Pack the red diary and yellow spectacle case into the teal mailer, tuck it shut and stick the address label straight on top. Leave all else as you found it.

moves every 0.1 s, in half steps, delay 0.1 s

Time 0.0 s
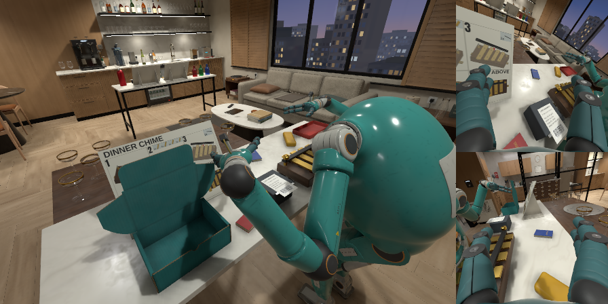C529 R585588513417507445445508583126t500425646i512574647m488574647e699616531 L499575396501520598593464507126t500575645i512426647m488426647e547620331

hold
R500492500 L500494500
R500476500e488496493 L502478498e491490509
R502458498502500502500e483484487 L502460498502500502500e487478515
R500446498e485472487 L500448498e485466513
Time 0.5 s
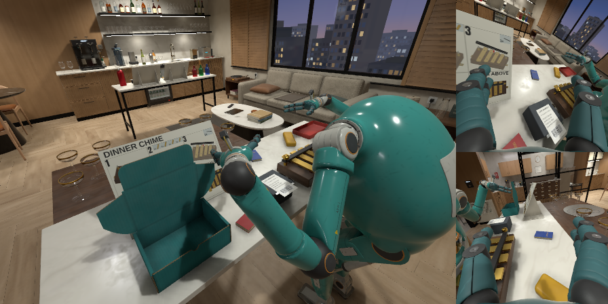C529 R585584513417507445445508583126t500425646i512574647m488574647e698616531 L500572395501520598593464506126t500575645i512426647m488426647e546619331

R500448500e487466489 L500450498e487462509
R500454500e489464487 L500454500500500500500e491462507
R500466500e491468481 L500464502e497466508
R500484502498500498500e494476473 L498480502498500498500e503474510
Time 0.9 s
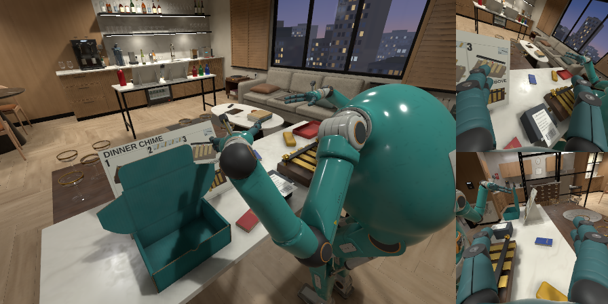C529 R585573513417507445445507583126t500425646i512574647m488574647e695608528 L500561395501519598593465506126t500575645i512426647m488426647e543611333

R498502502e495494482 L498498502
Re498504494
hold
L500494500
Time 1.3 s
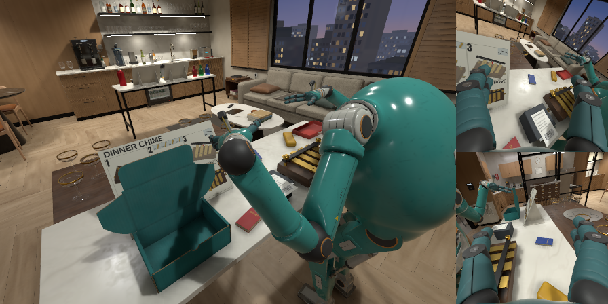C529 R584573513417507445445509583126t500425646i512574647m488574647e694607524 L499560396501520598593463506126t500575645i512426647m488426647e544608335

hold
hold
B497503500
B493508500
R500498496 B488512500
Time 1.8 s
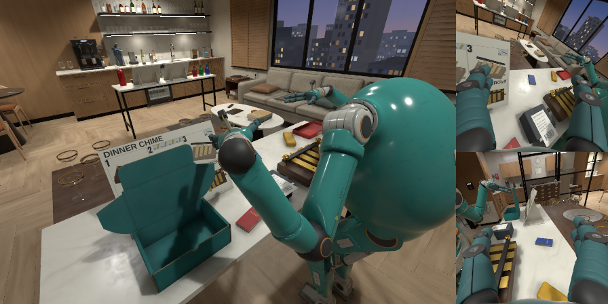C529 R584572513417507445445508583126t500425646i512574647m488574647e694606524 L499560396501520598593464506126t500575645i512426647m488426647e543608334

B484517500
B480521500
B477525500
B473528500
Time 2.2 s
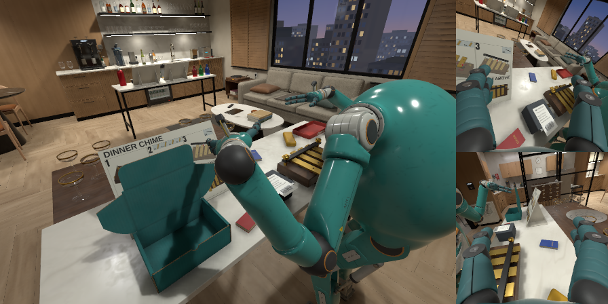C529 R583572504417507445445508583126t500425646i512574647m488574647e693606514 L498560386501520598593464506126t500575645i512426647m488426647e542608325

B471530500
B469533500
B467535500
B465536500
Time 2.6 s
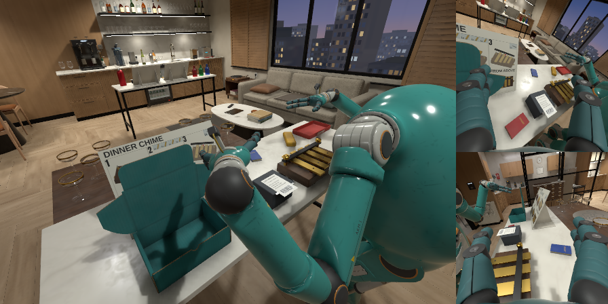C529 R580572485417507445445508583126t500425646i512574647m488574647e690606496 L495560368501520598593464506126t500575645i512426647m488426647e539608307

B465537499
B465537499
B465536500
B466535500
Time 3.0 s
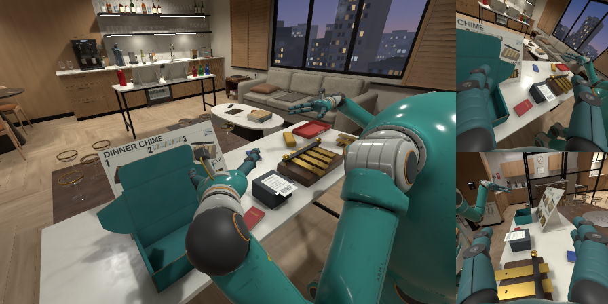C529 R577572463417507445446508583126t500425646i512574647m488574647e687606474 L492560346501520598593464506126t500575645i512426647m488426647e536608285

B468534500
B471531500
B473528500
B476525500
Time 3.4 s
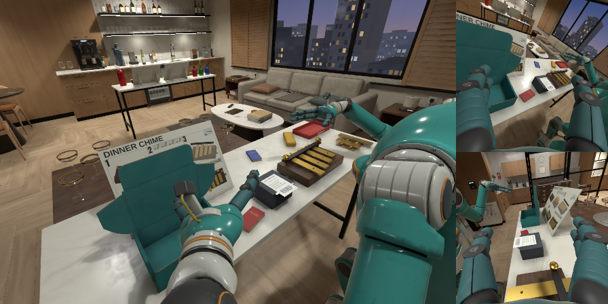C529 R574572442417507445445508583126t500425646i512574647m488574647e684606454 L488560325501520598593464506126t500575645i512426647m488426647e532608264

B479522500
B483518500
B487514500
B492509500
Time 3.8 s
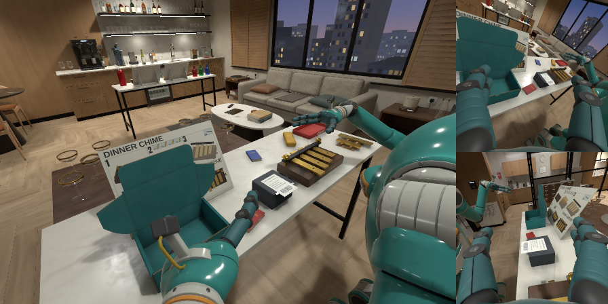C529 R572572430417507445446508583126t500425646i512574647m488574647e682606440 L487560313501520598593464506126t500575645i512426647m488426647e530608251

hold
hold
hold
hold
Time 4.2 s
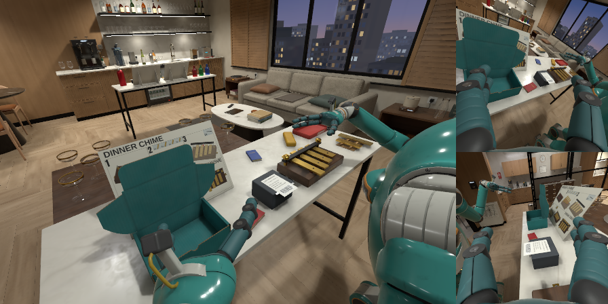C529 R571572426417507445446508583126t500425646i512574647m488574647e681606437 L486560309501520598593464506126t500575645i512426647m488426647e530608248

hold
hold
hold
R505514536495520490500t500501500i500499500m500499500 L510524531489510507500t500498500i500502500m500502500
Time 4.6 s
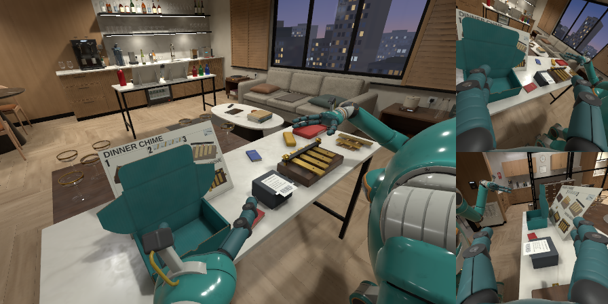C529 R571572426417507445446508583126t500425646i512574647m488574647e681606437 L486560309501520598593464506126t500575645i512426647m488426647e530608248

R511528571490538479500t500510500i500490500m500490500 L520546560477520516500t500490500i500510500m500510500
R516536583488544475500t500512500i500488500m500488500 L523554572472524520500t500488500i500512500m500512500
R514534585486546475500t500510499i500489499m500489499 L523554570472524520500t500489500i500511500m500511500
R512532583486548473500t500508499i500490499m500490499 L523556570474522520500t500492500i500511500m500511500
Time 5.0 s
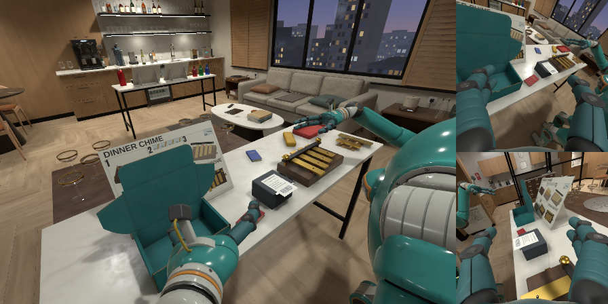C529 R573577439408515464467519592113t500434646i512565647m488565647e690601437 L489568319510533594596473499114t500566646i512435647m488435647e527608250

R512532583488546473500t500506500i500489500m500489500 L523554570475522518500t500494500i500511500m500511500
R512534583488546475500t500506500i500489500m500489500 L523554570473522518500t500495500i500511500m500511500
R512534585488546475500t500506500i500495500m500495500 L523554570472522520500t500494500i500504500m500504500
R510532583488546475500t500507500i500495500m500496500 L523554570474524520500t500493500i500504500m500504500
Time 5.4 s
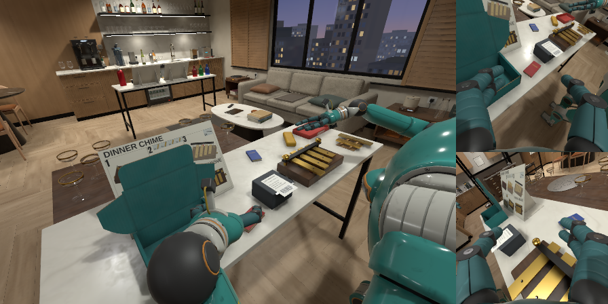C529 R575584456405530491500530595094t500442646i512553647m488553647e699589440 L494579333519551584598484488094t500558646i512447647m488447647e520605253

R510532583488546475500t500504500i500499500m500499500 L523554570475524518500i500499500m500499500
R510532583486546473500t500504501i500492500m500492500 L523554572473522518500i500507500m500507500
R510532585486548473500t500501500i500499500m500498500 L523554572472522520500t500500499i500502500m500502500
R508532585488548475500t500504500i500497500m500497500 L523554572474522520500t500499500
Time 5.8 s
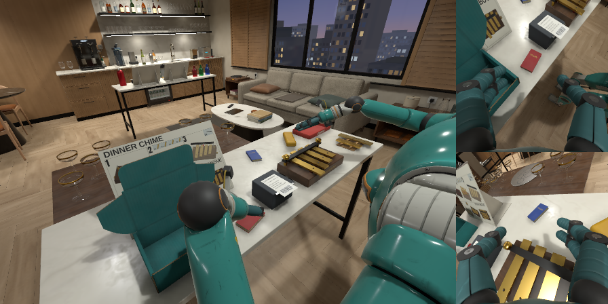C529 R577593477416550522543535583081t500449646i512547647m488547647e696581444 L500593350524572565595495470082t500551646i512451647m488451647e509599259

R508534585488546475500t500502499i500502500m500502500 L525556572475522518500t500486499i500509499m500509499
R508534583486546475500 L525554572475522518500t500497500i500499500m500499500e444470580
R508534583486546473500 L525554572475522518500t500501500i500498500m500498500e453482597
R506534583488546473500 L523554570477522518500e462492605
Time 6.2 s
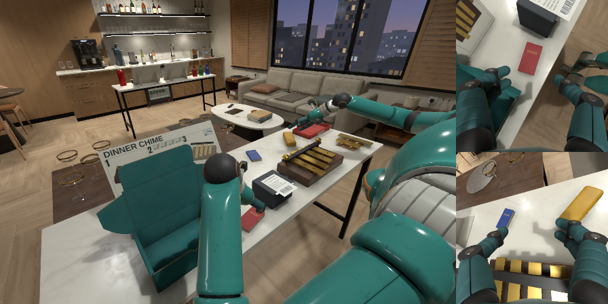C529 R579601497439567542575531559077t500452645i512546647m488546647e684581450 L505606365522587544589501454068t500543645i512458647m488458647e496591274

R506532585488546475500 L523554568477522518500e474502608
R506536585488546475500 L522556560479520516500e488512599
R506530585488544475500 L518554550483516513500
R504532575488540477500 L512552531489510509500
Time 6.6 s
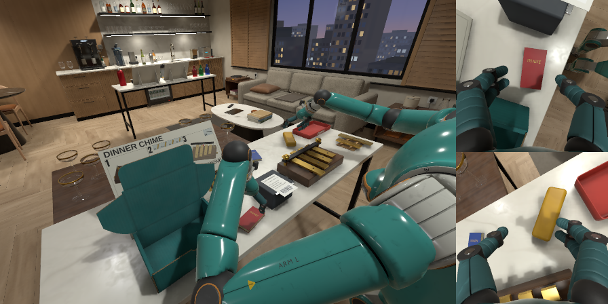C529 R581608516470581551595519526078t500452645i512547647m488547647e665579455 L510618380515596524580503440077t500548646i512454647m488454647e490591297

R503530564492534479500 L507544519494506506500
R504534554493530481500 L505536510
R503548540495522486500 L502520504
R500554526497514492500 L500506500500500500500
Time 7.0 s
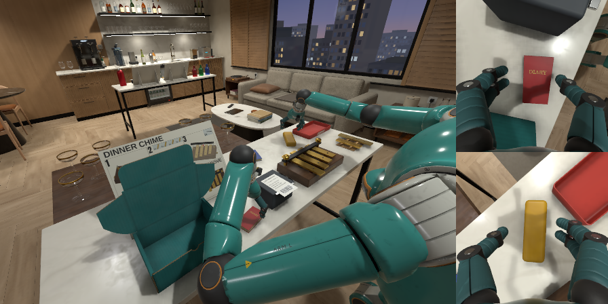C529 R583615531497588548600504498078t500452645i512547647m488547647e642574456 L512628385512598517576502435077t500548646i512454647m488454647e491594304

R499540512
R500518504
R500506500500500500500
hold
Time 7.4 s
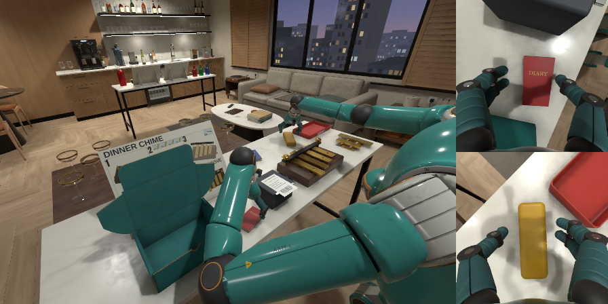C529 R584623535504588547600500492078t500452645i512547647m488547647e634573454 L512629385512598517576502435077t500548646i512454647m488454647e491594304

hold
hold
R499506484 L499502486500502500500
R498512470 L496506474500504500500
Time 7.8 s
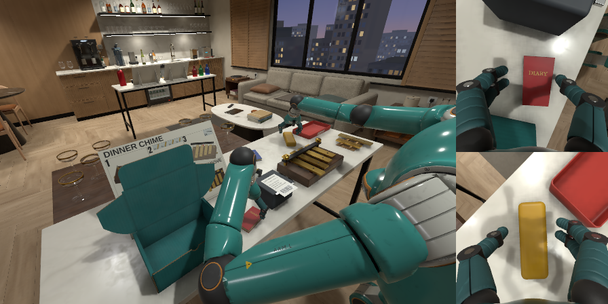C529 R583623535504588547600500492078t500452645i512547647m488547647e633573454 L512629385512598517576502435077t500548646i512454647m488454647e491594304

R500524472 L498514476
R499534484 L499520486
R499532492 L498520494
R500520498 L498516498
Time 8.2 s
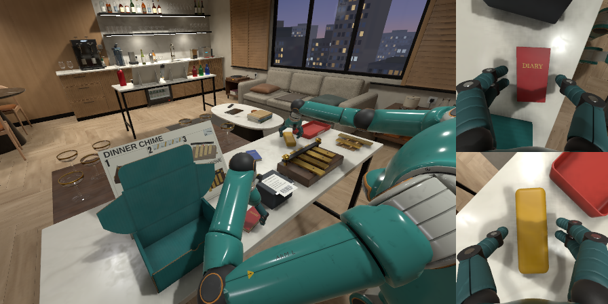C529 R583628529504588547600500492078t500452645i512547647m488547647e638579453 L511632380512598517575502434077t500548646i512454647m488454647e492594299

R500508500 L500510500
R500504500
L500504500
Lm500499500
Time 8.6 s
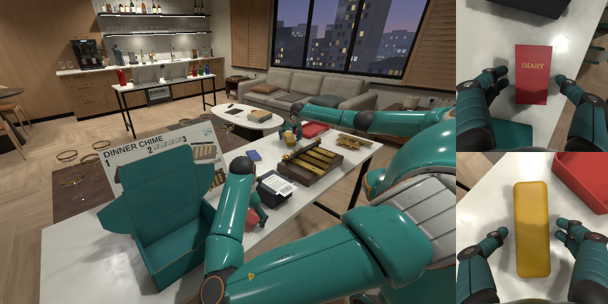C529 R583631529504588547600500492078t500452645i512547647m488547647e638580453 L511634380512598517575503434077t500548646i512454647m488454647e492595298

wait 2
Rt500509500i500492500m500492500 Lt500492500i500508500m500509500
Rt500512500i500488500m500488500 Lt500488500i500512500m500512500
Rt500511500i500488500m500488500 Li500512500m500512500
Rt500511500i500488500m500488500 Lt500489500i500512500m500512500
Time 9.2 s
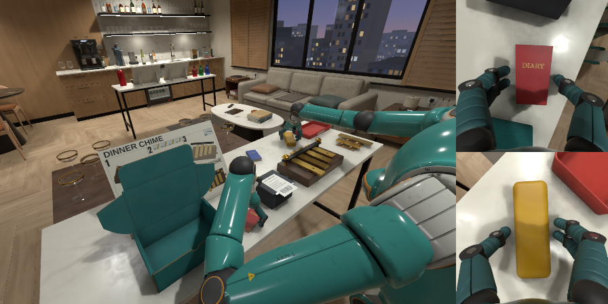C529 R583631529504588547600500492070t500456645i512543647m488543647e638580453 L511634380512598518575503434071t500545646i512457647m488455646e492595298

Rt500502500i500498500m500498500 Lt500494500i500505500m500512500
Rt500507499i500495499m500496499 Lt500499500i500501500m500506501
Rt500513497i500491498m500491498 Lt500494499i500506499m500501500
Rt500516497i500488498m500488498 Lt500487497i500511498m500504499
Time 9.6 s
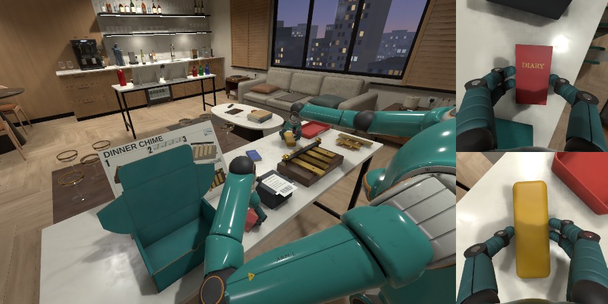C529 R583631529504588547600500492053t500464645i512534647m488534647e638580453 L511634380512598518575503434053t500536646i512466647m488466647e492595298

Lt500482495i500515496m500508498
Rt500517496i500486497m500486497 Lt500484496m500509499
R500496500 L502500498t500483496i500517496m500511498
R500490500 L502494498
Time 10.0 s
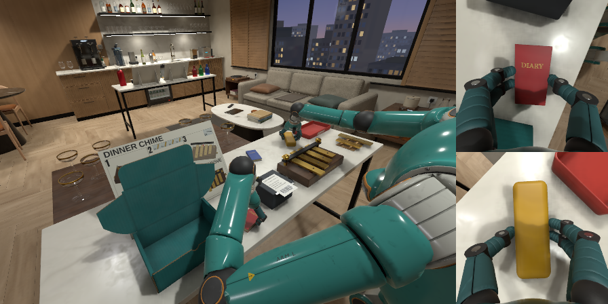C529 R583631529504588547600500492051t500466645i512533646m488533646e638580453 L511634380512598518575503434050t500533645i512466647m488466646e492595298

R500476500 L502478500
R500456500 L500456500
R500434498500496500500 L500442502
R499416492500490500500e523464514 L502436504e479454514
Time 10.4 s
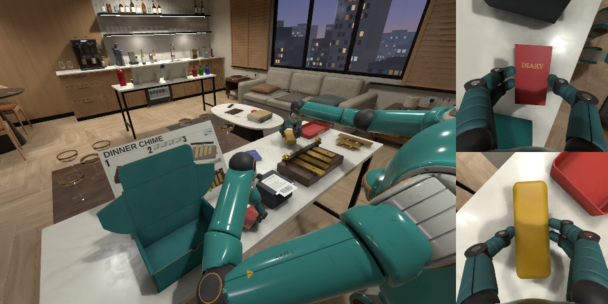C529 R583626529504588547600500492050t500466645i512533646m488533646e638578454 L511629380512598517575502434050t500533645i512467647m488466646e491593299

R496424478500476500500 L509436517502502498500e480458523
R497454462500458500500 L514442533506504494500
R498482452498446500500 L520452552511504491500
R494486451500444500500 L525458564513504491500
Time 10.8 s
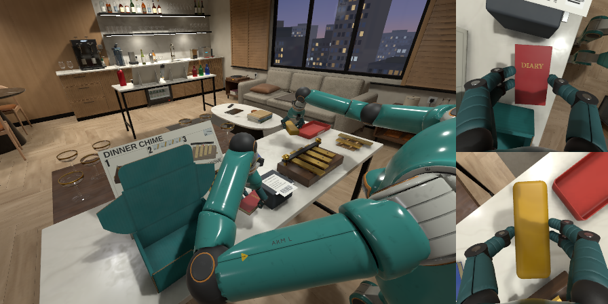C529 R582611524495588547599500511050t500466645i512533646m488533646e647574456 L513616384514597519574503433050t500533645i512467647m488466646e487585304

R492486451500444500500 L527462568513504489500
R494488449498444500500 L527464570515506489500
R494488451498442502500 L529464572515506489500
R494488451498444502500e542494499 L530466575515504489500
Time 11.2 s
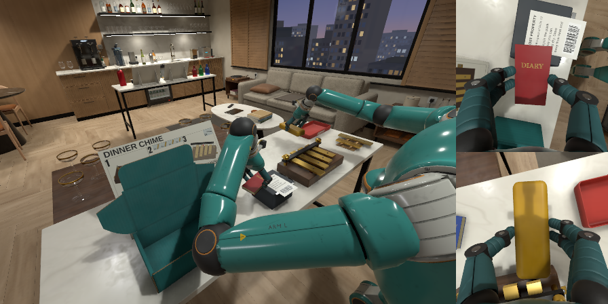C529 R581608513476588541586500551050t500466645i512533646m488533646e659575456 L519607399523593528572504430050t500533645i512467647m488466646e488585317

R494486451500444500500 L524474558513504491500
R494488451500444500500 L510488527
R492486451498444500500
R492486451498444500500
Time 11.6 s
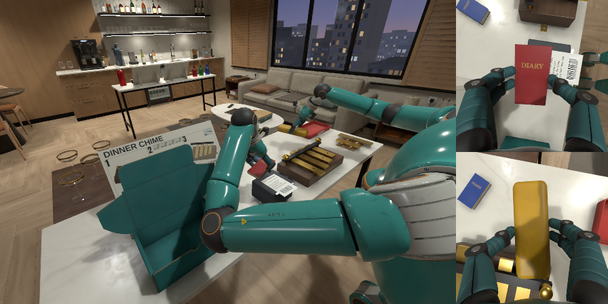C529 R579606502461588527557500582050t500466645i512533646m488533646e667574456 L523601411529589535570505429050t500533645i512467647m488466646e490585327

R494488451500444500500
R494488451500442500500
R492486451498442500500
R490486451498444502500
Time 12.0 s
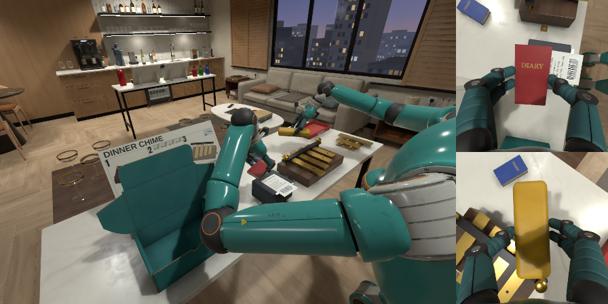C529 R578603492455588511523499597050t500466645i512533646m488533646e669574456 L523601411529589535570505429050t500533645i512467647m488466646e490585326

R490488453500444500500
R491488453500444500500
R490486451500444500500
R490486451500444500500
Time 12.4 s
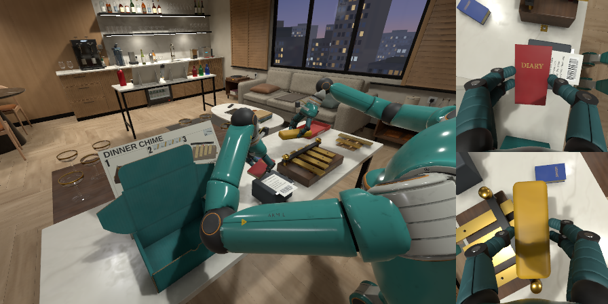C529 R575600479455588488475500597050t500466645i512533646m488533646e666574456 L523601411529589535570505429050t500533645i512467647m488466646e490585326

R490488453498444500500
R491488453498446500500
R493490465500460500500
R495494482500478500500
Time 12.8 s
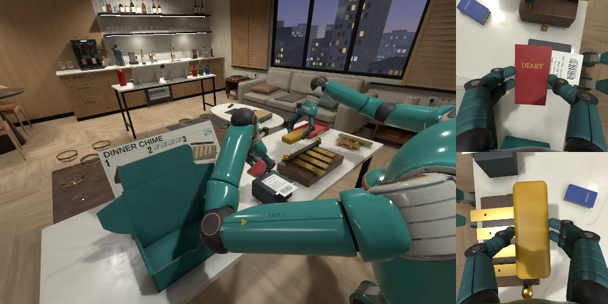C529 R574598470462588472441500581050t500466645i512533646m488533646e659573457 L523601411529589535570505429050t500533645i512467647m488466646e490585326

R499498492
hold
hold
hold
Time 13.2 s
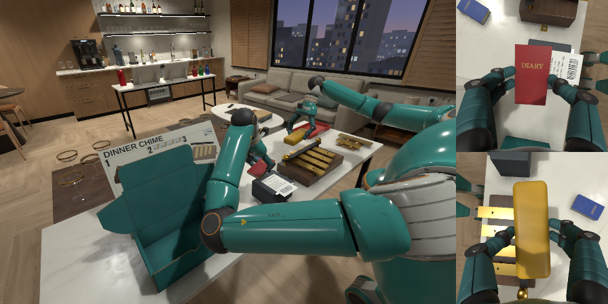C529 R573597465466588467430500571050t500466645i512533646m488533646e657573457 L523601411529589535570505429050t500533645i512467647m488466646e490585326

hold
B499502500
B498506499
B497509499
B497512499
B496515498
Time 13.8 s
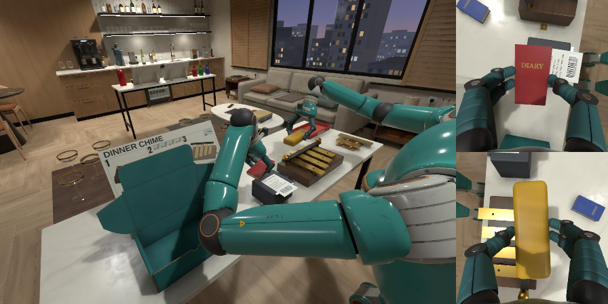C529 R572597464466588467430500572050t500466645i512533646m488533646e656573455 L522601409529589535570505429050t500533645i512467647m488466646e489585325

B494517498
B493520498
B493522497
B493525497
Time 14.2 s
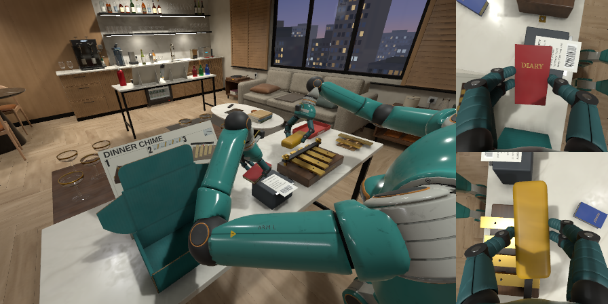C529 R569597458466588467431500572050t500466645i512533646m488533646e652573449 L518601403529589535569505428050t500533645i512467647m488466646e485585319

B492527497
B491529496
B490531496
L500498498 B489533496
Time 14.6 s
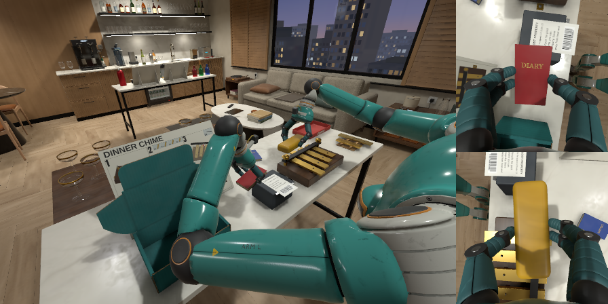C529 R563597450466588467431500573050t500466645i512533646m488533646e646573438 L513601396529589534569505428050t500533645i512467647m488466646e477585311

B489534496
B489535496
B488537496
B488538495
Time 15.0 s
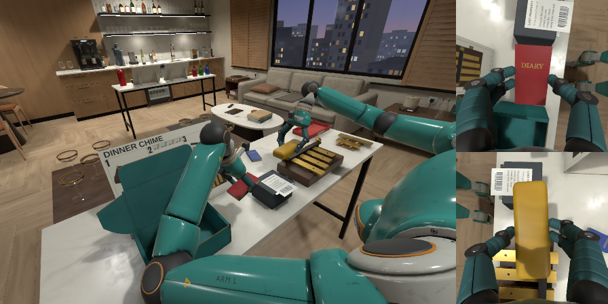C529 R555597436465588468432500573050t500466645i512533646m488533646e639573425 L504601382530589534568505427050t500533645i512467647m488466646e468585299

B488539495
B488539495
B488539495
B488539495
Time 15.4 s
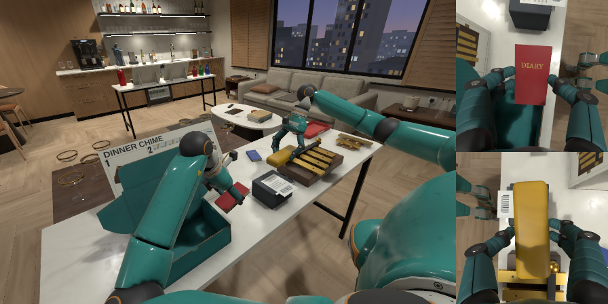C529 R546597422465588468433500574050t500466645i512533646m488533646e630573410 L494601370530589534567505426050t500533645i512467647m488466646e457585287

B487539496
B487539496
B488538496
B489537495
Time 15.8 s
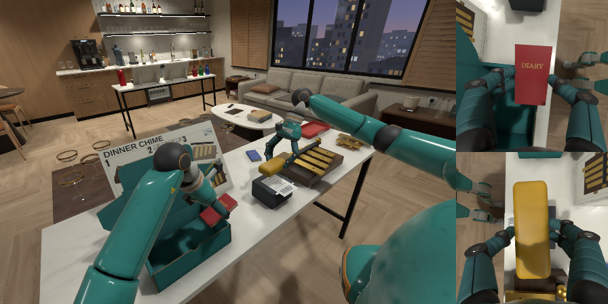C529 R539597410465588469434500575050t500466645i512533646m488533646e620573395 L486601358531589533566505425050t500533645i512467647m488466646e446585274

B489536495
B489535496
B489533496
B490532496
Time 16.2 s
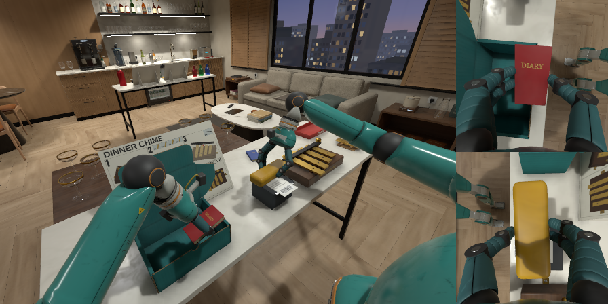C529 R529597396464588469435500576050t500466645i512533646m488533646e612573382 L475601345531589533565505424050t500533645i512467647m488466646e436585263

B491530496
R500500502 B491528497
B492525497
B493523497
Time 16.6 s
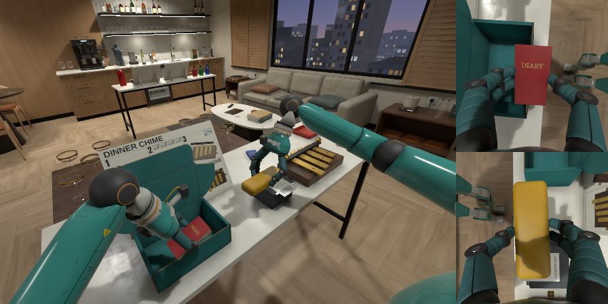C529 R521597386464588470436500577050t500466645i512533646m488533646e604573370 L467601335532589532564505423050t500533645i512467647m488466646e427585254

B493521498
B494518498
B495515498
B496513498
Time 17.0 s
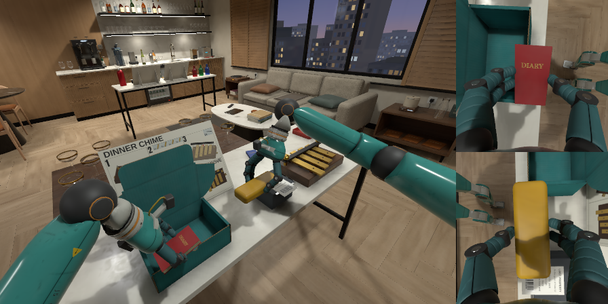C529 R517597379464588470437500577050t500466645i512533646m488533646e599573362 L462601329532589532563505423050t500533645i512467647m488466646e421585247

B497510499
B498507499
hold
hold
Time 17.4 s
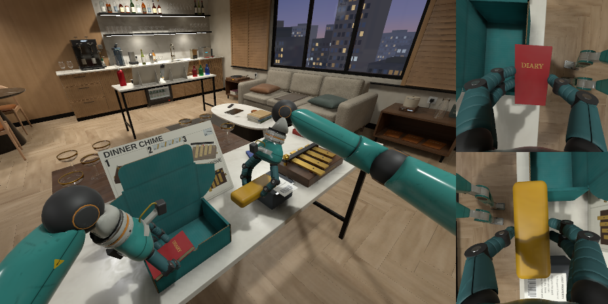C529 R514597375464588470437500578050t500466645i512533646m488533646e596573359 L459601325532589532563505422050t500533645i512467647m488466646e418585244

hold
R474514522 L498508554491500509500
R447526542500502500500 L496518604483500517500
R436532551 L497524624478502520500
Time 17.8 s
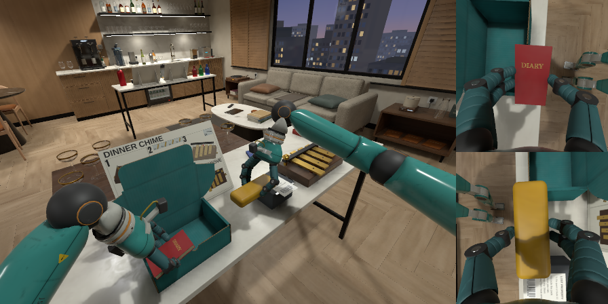C529 R512598376463588470437500578050t500466645i512533646m488533646e594573359 L459602329530591530563505422050t500533645i512467647m488466646e420584249

R442530548500502500500 L497530616480502521500
R466516528502502500500 L500544584487500517500
R487504507 L500562550493498512500
L500572524
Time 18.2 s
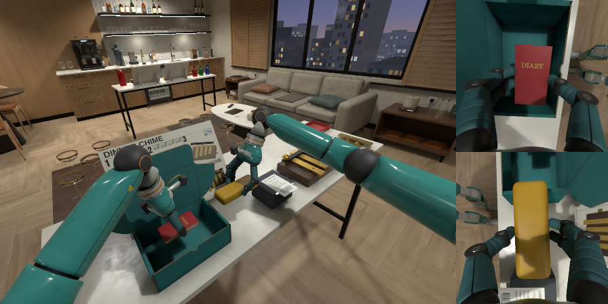C529 R500604386463588470438501579050t500466645i512533646m488533646e579571359 L458609352517597515561502421050t500533645i512467647m488466646e432574273

L499574508e514538497
L498574500e509542491
L500568500500500500500
L500550500
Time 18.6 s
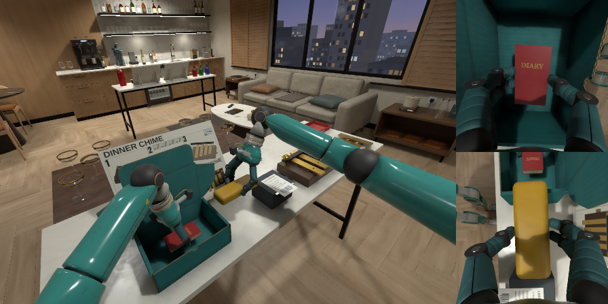C529 R500604386463588471438500579050t500466645i512533646m488533646e579571359 L457625355515598514562502421050t500533645i512467647m488466646e436581274

L500530500
L500516500
L500508500
hold
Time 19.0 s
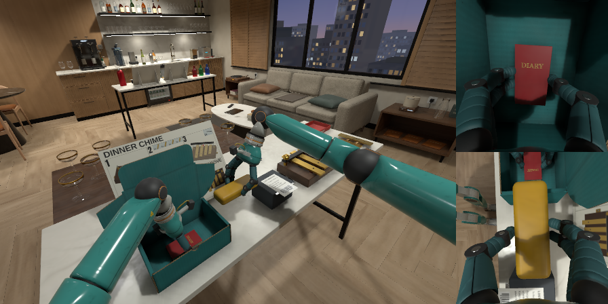C529 R500604386463588471438500579050t500466645i512533646m488533646e579571359 L457633355515598514562502421050t500533645i512467647m488466646e437584273

hold
R490500495 L502502498t500492499i500509499m500505500
R479500486 L502500498t500499500i500500501m500500501
R475500482 Lt500501500i500498500m500499500
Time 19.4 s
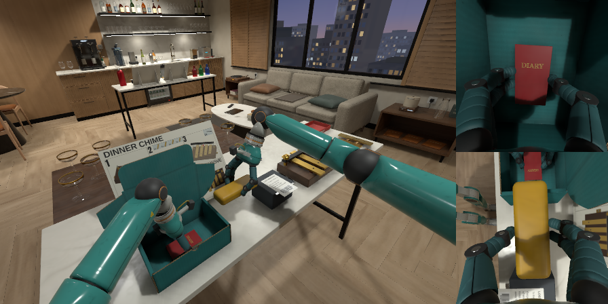C529 R500604385463588471438500579050t500466645i512533646m488533646e579571358 L457633355514598515562503421050t500534645i512467647m488466646e437584273

R475500482 L500498500t500502500i500497500m500497500
R475500484 L500480500t500503500i500497500m500496500
R475500484 L500454500t500508500i500494500m500492500
R475500482 L500428500t500507500m500495501
